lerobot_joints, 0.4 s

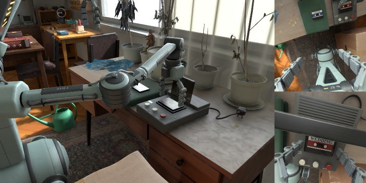R joints 91 28 -74 52 -100 102 -157, 715 -250 76, 2 0 -100, 0 -100 0, 110. L joints 147 12 -114 70 145 -103 52, 481 14 370, 0 0 -100, 0 -100 0, 116. Torso joints 240. Camera 159 -850 492, 49 76 -42, 84 -54 -1
{"right_j1.pos": 90.7, "right_j2.pos": 28.0, "right_j3.pos": -74.2, "right_j4.pos": 52.0, "right_j5.pos": -100.0, "right_j6.pos": 101.7, "right_j7.pos": -156.9, "right_grip.pos": 95, "left_j1.pos": 147.3, "left_j2.pos": 11.6, "left_j3.pos": -114.0, "left_j4.pos": 70.2, "left_j5.pos": 144.8, "left_j6.pos": -102.6, "left_j7.pos": 52.4, "left_grip.pos": 100, "t1.pos": 239.6}

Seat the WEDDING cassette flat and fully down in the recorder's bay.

{"right_j1.pos": 91.2, "right_j2.pos": 27.2, "right_j3.pos": -74.4, "right_j4.pos": 50.4, "right_j5.pos": -99.8, "right_j6.pos": 102.5, "right_j7.pos": -157.7, "right_grip.pos": 67, "left_j1.pos": 147.3, "left_j2.pos": 11.6, "left_j3.pos": -114.0, "left_j4.pos": 70.2, "left_j5.pos": 144.8, "left_j6.pos": -102.6, "left_j7.pos": 52.4, "left_grip.pos": 100, "t1.pos": 239.6}
